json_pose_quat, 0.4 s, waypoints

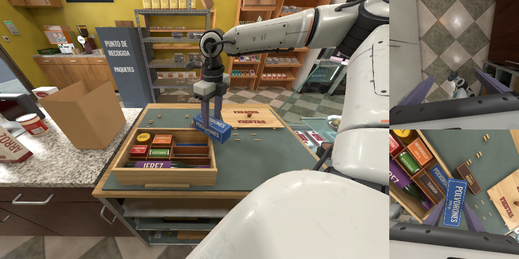R 419 -381 183, 0 -9 -100, 9 -99 9, 57. L 217 466 94, 0 0 -100, 87 -50 0, 128. Base. Head -40 38. Camera 136 -56 473, 60 -51 -62, -64 -77 0
{"right": {"position": [0.419, -0.381, 0.183], "rotation": [0.045, 0.998, 0.045, -0.004], "gripper": 0.057}, "left": {"position": [0.217, 0.466, 0.094], "rotation": [0.000, 0.865, 0.501, 0.000], "gripper": 0.128}, "base": [0.000, 0.000, 0.000], "head": [-0.697, 0.664]}

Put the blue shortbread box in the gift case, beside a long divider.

{"right": {"position": [0.468, -0.327, 0.185], "rotation": [0.049, 0.933, 0.355, 0.015], "gripper": 0.052}, "left": {"rotation": [0.001, 0.865, 0.501, -0.001]}}
